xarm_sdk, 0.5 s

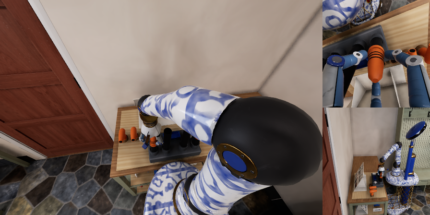R 319 131 227, 1 -2 -100, 77 64 -1, 41, tips 0 -29 146, 24 14 146, -25 14 147. Base. Camera 19 138 779, 68 -11 -73, -16 -99 0
arm.set_servo_cartesian([319.4, 130.5, 226.6, -179.6, 1.0, 129.5])
arm.set_gripper_position(244)
arm.move_thumb(0.0, -28.8, 146.3)
arm.move_index(24.1, 13.6, 145.9)
arm.move_middle(-25.2, 14.0, 146.6)
base.move(0.0, 0.0, 0.0)

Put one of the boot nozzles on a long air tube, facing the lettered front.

arm.set_servo_cartesian([319.4, 129.8, 254.4, -179.6, 1.0, 129.5])
arm.set_gripper_position(395)
arm.move_thumb(0.0, -43.4, 146.3)
arm.move_index(37.4, 22.2, 146.7)
arm.move_middle(-37.7, 22.0, 146.7)
